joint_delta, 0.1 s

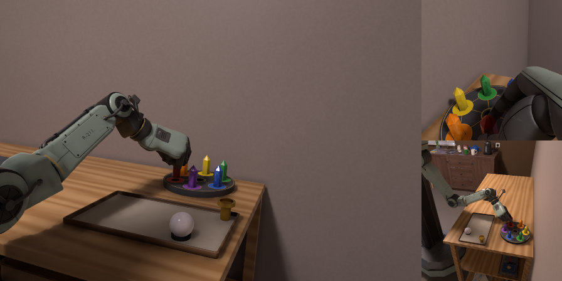R joints -15 25 92 -31 -72 90, 796 104 880, 61 29 -74, 45 -89 2, 8, tips 20 37 148, 21 75 150, 8 54 76, -13 51 67. Torso joints 547. Base. Camera 104 -469 1098, 82 54 -16, 56 -83 7

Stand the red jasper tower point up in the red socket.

R510491506526521467492t501513496i502487496m500500500r500500500 B500500500
